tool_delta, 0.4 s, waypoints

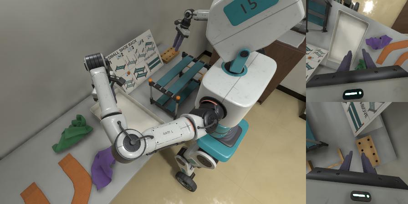R 162 828 1126, -30 94 -13, -32 3 95, 36. L -202 641 442, 0 100 1, -19 1 -98, 42. Base. Camera 960, -2 81 58, 100 2 0

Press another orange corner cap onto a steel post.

R462549513491498519500 L499500501 B500500500
